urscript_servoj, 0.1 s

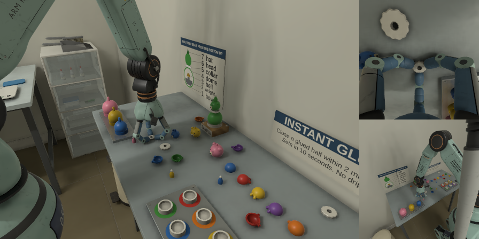R joints -22 29 121 -9 22 -109, 355 159 798, 0 0 -100, -76 65 0, 21, tips 0 -18 131, 17 9 131, -16 9 131. Torso joints 239. Base. Camera 145 -501 1239, 38 79 -47, 89 -45 -4
servoj([-0.3892, 0.5027, 2.1073, -0.1650, 0.3892, -1.9008])
rq_move(217)
set_thumb([0.000, -0.018, 0.131])
set_index([0.017, 0.009, 0.131])
set_middle([-0.016, 0.009, 0.131])
set_torso([0.239])
set_base([0.000, 0.000, 0.0000])

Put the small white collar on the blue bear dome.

servoj([-0.3897, 0.4922, 2.1091, -0.1613, 0.3976, -1.9042])
rq_move(243)
set_thumb([0.000, -0.016, 0.130])
set_index([0.012, 0.006, 0.129])
set_middle([-0.011, 0.007, 0.128])
